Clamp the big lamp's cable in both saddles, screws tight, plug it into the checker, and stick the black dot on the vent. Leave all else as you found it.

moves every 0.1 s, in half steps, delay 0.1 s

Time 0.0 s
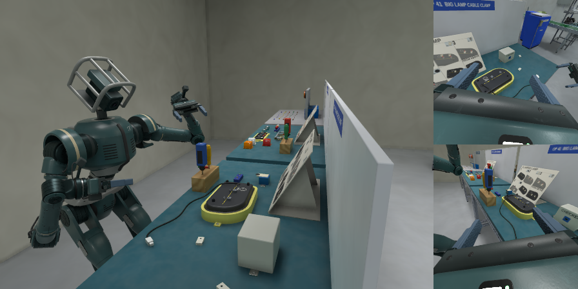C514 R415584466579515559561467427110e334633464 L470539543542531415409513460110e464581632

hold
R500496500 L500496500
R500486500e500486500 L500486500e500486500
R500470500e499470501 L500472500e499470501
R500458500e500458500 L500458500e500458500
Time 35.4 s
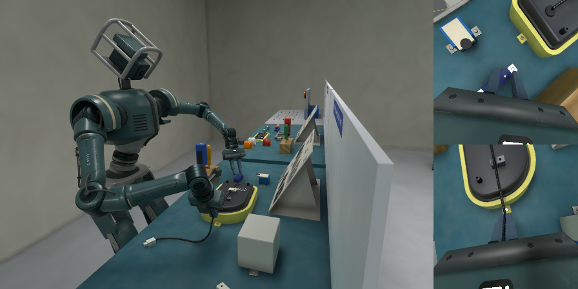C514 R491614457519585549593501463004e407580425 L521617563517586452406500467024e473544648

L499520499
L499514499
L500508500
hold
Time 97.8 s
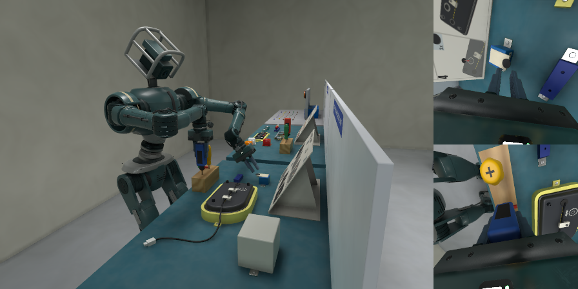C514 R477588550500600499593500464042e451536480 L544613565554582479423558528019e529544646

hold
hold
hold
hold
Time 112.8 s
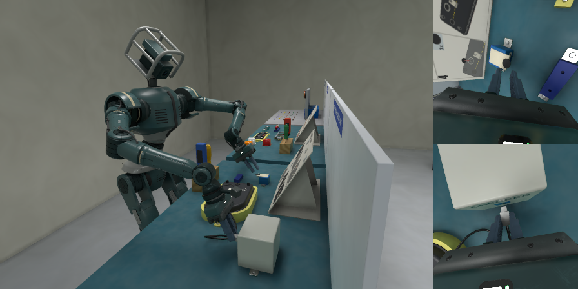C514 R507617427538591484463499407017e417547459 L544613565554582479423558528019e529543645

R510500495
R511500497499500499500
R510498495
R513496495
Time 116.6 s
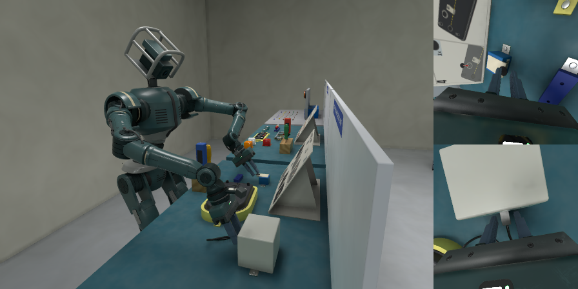C514 R510617426539591484463499407035e421548460 L544617561557579478426561527019e529547641

L507504495
hold
hold
L501500501500500500481
hold
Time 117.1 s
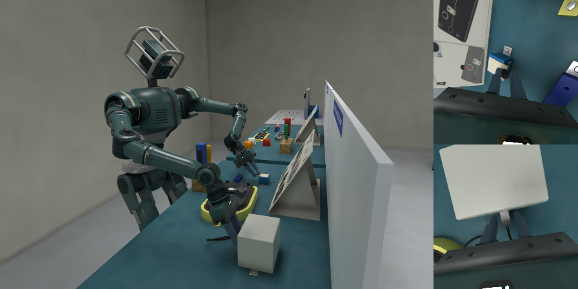C514 R510617426539591484463499407035e421548460 L545617560558579478426562527019e529547640

hold
hold
hold
hold
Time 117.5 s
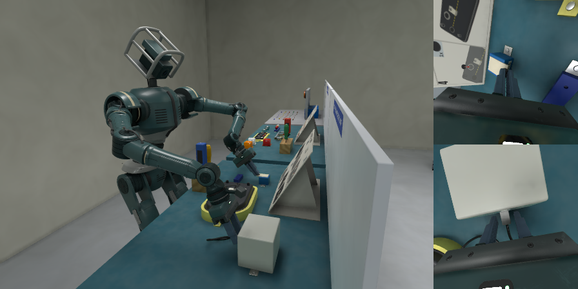C514 R510617426539591484463499407035e421548460 L545617560558578477426562527005e529547641

R500500500
L503506500
hold
hold
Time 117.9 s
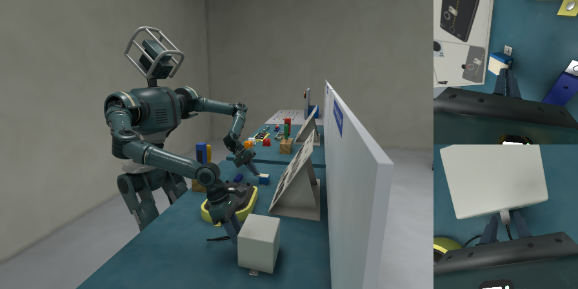C514 R510617426539591484463499407035e421548460 L545617560558578477427562527004e529547641

R497490500 L503502500
R493476502 L504496498
R485454508 L504488498
R477438517500498500500 L504478498
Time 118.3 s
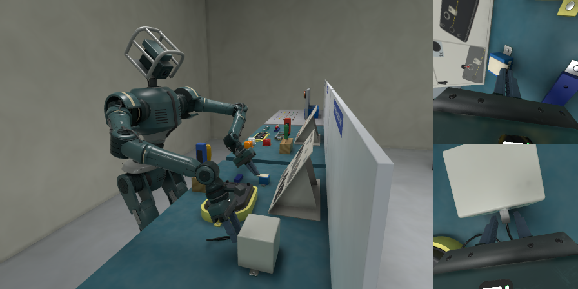C514 R509615426539591484463499407035e419547459 L545617560558579478426562527004e529547641

R465436533e442460477 L504470498
R456446549500498497500e434464478 L501474499
R447454565 L500466497
R441460571500498497500 L497456489
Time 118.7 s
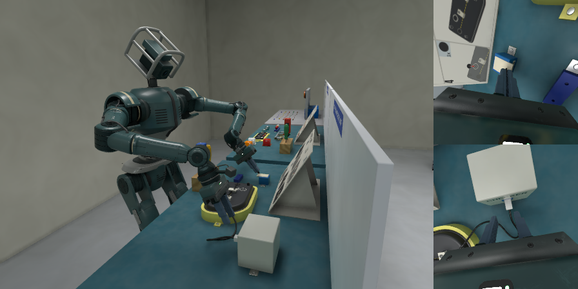C514 R501601434540590483464499407035e404538454 L545611560557579478426562527002e530543642

R444464571500498497500 L484468470
R452468562500498497500 L472484448
R465478544500498497500 L462496425e508508413
R477486528 L456500414e503508398
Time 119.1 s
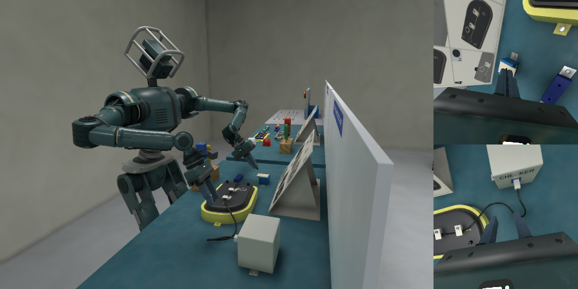C514 R490593448543589483465499406035e392535452 L541605552558579478426562527002e531543631

R489494515 L453502409
L452500408
L452502408
L453500409
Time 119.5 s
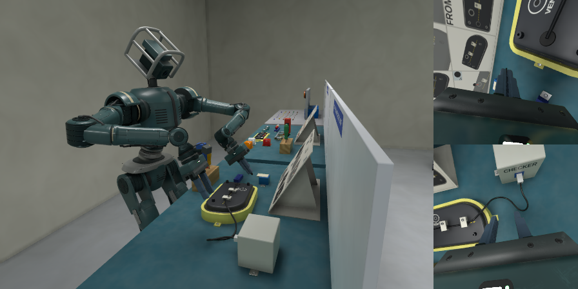C514 R488592450543589483465499406035e390535452 L531606533557579478426562527002e529546609

L455500416
L461502427
L470502446
L481500467
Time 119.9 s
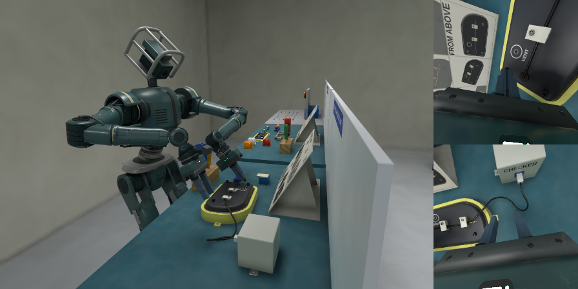C514 R488592450543589483465499406035e390535452 L523606518558579478426562527002e524548595

L492498485
hold
hold
hold
hold
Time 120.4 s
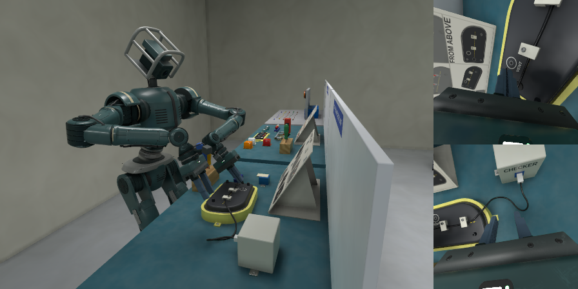C514 R488592450543589483465499406035e390535452 L521606513557579478426562527002e522549591

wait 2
L504508493500500500509
L506514484
L506520478501500501500
L505520480502500504500
